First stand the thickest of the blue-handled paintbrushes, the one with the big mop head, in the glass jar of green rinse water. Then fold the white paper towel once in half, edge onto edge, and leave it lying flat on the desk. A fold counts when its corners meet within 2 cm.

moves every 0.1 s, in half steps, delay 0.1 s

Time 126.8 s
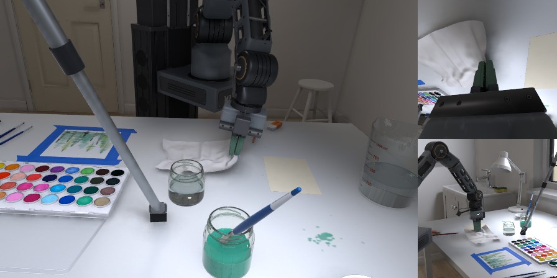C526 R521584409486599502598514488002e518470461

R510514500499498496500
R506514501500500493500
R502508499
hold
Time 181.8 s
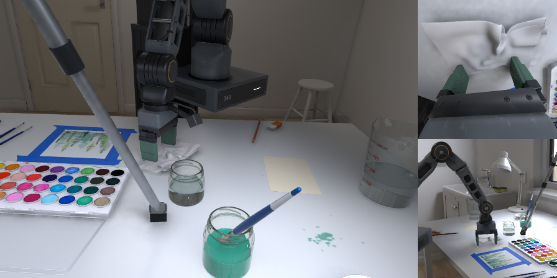C526 R476588415500600499465500406088e490469462

R498500497
R498500497
R499500496500500500506
R499500496
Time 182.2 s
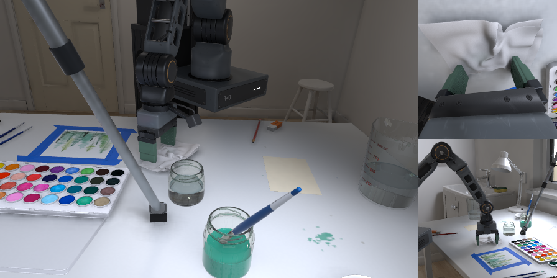C526 R475588415501600500465500406087e490470462

hold
R500496500
R500482500
R500466500
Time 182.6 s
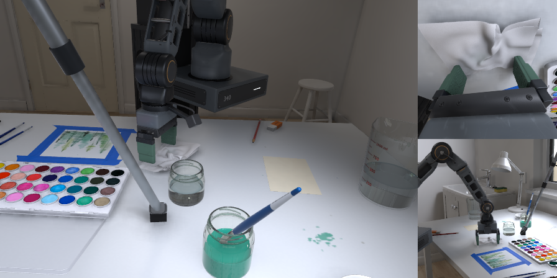C526 R475587414501600500465500406094e490470462

R500456500
R503452498
R511444492
R519436489
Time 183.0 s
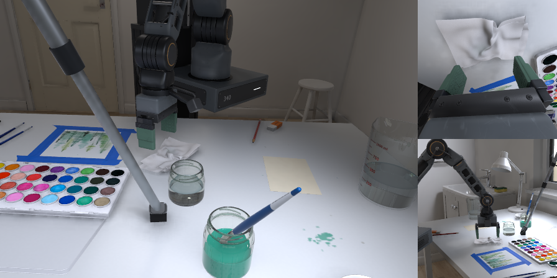C526 R476576413501600500465500406094e493463468

R524432485
R525430484
R524434485
R521440487
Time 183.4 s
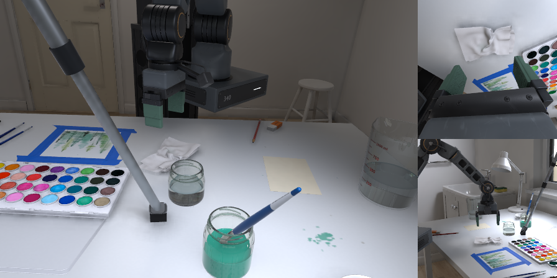C526 R481561410500600500465500406094e497458474

R516456491
R512470493
R506486495
R502496499
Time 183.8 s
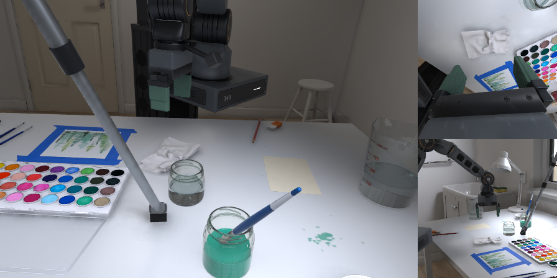C526 R484553409500600500465500406094e498456477

hold
hold
hold
hold
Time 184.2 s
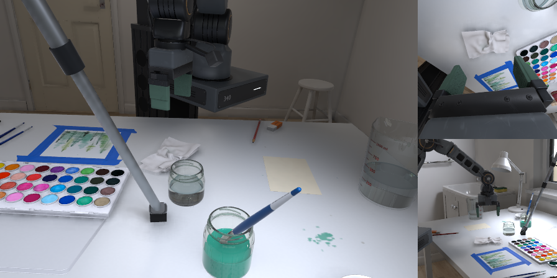C526 R484553409500600500465500406094e498456477

hold
hold
hold
hold
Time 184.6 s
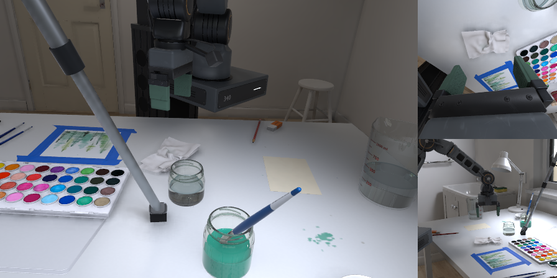C526 R484554409501600500465500406094e498456477

done
